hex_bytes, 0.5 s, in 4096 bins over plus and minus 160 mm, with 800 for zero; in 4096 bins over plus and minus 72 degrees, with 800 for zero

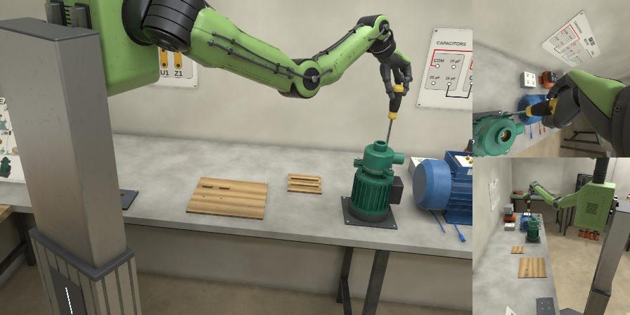R 478 383 1170, 23 94 -25, 73 0 68, 37, tips 15 20 125, 24 73 126, 6 73 126, -10 41 66. Base. Camera 767, 1 46 89, 100 -2 0

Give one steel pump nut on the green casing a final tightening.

7FF8027F67FF7F97FDBE280185A80080B79E8008007A2801800800800800800800
